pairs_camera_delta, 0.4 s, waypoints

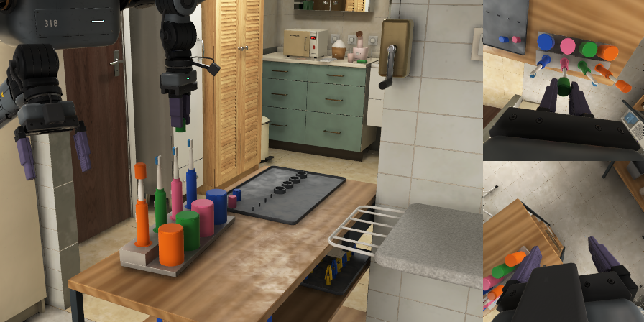R -341 14 1066, 24 97 -10, -80 14 -58, 94. L -151 -99 1413, -1 96 29, -39 26 -88, 25. Camera 619, 1 -96 -29

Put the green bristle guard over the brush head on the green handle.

R: position x=+0 y=+0 z=+0 rotation rx=+0.0 ry=+0.0 rz=-0.1 | L: position x=-43 y=+22 z=-73 rotation rx=-0.2 ry=-1.3 rz=-0.2 grip=-2
